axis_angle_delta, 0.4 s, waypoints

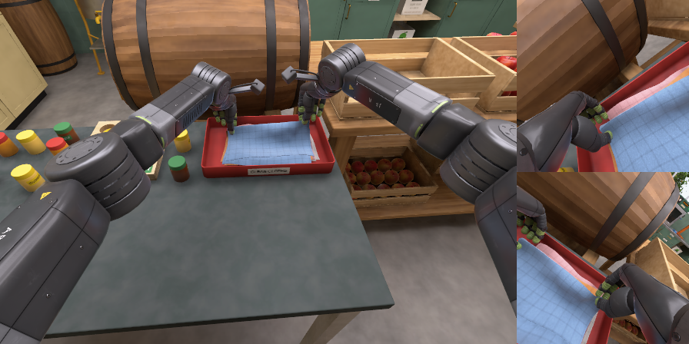R 716 -168 87, -1 5 -100, 100 6 0, 0, tips 15 39 124, 21 53 126, 4 52 125, -13 47 122, -28 49 109. L 742 39 47, 0 -6 -100, -100 3 0, 23, tips 15 -28 124, 21 -66 125, 4 -66 125, -13 -66 122, -27 -68 110. Base. Head -3 42. Camera 121 -5 512, 68 -4 -73, -5 -100 0

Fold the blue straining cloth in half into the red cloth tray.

right position: 0.0 0.0 0.0; thumb: 0.0 0.2 -0.1; index: 0.0 -0.1 0.0; middle: 0.0 0.0 0.0; ring: 0.0 0.1 0.0; little: 0.0 0.0 0.0
left position: 0.0 0.0 -0.2; rotation: 0.17 -0.85 0.50 0.1; gripper: 1.1; thumb: 0.0 -0.6 0.0; index: 0.0 0.6 0.0; middle: 0.0 0.6 0.0; ring: 0.0 0.7 0.0; little: 0.0 0.7 0.0
base: 0.0 0.0 0.0
